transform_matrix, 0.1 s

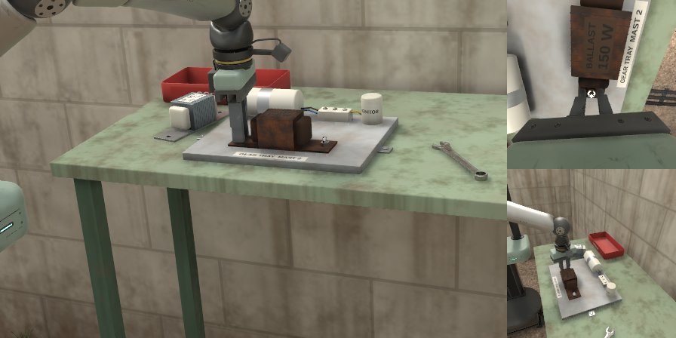R 472 377 912, 0 0 -100, 17 -99 0, 20. Camera 1071 -877 1388, -39 84 -37, 92 39 -8
matrix: 0.985 0.172 0.001 0.472 0.172 -0.985 0.001 0.377 0.001 -0.001 -1.000 0.912; gripper: 0.020

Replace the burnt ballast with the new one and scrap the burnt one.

matrix: 0.949 -0.316 0.000 0.472 -0.316 -0.949 0.001 0.377 -0.001 -0.001 -1.000 0.912
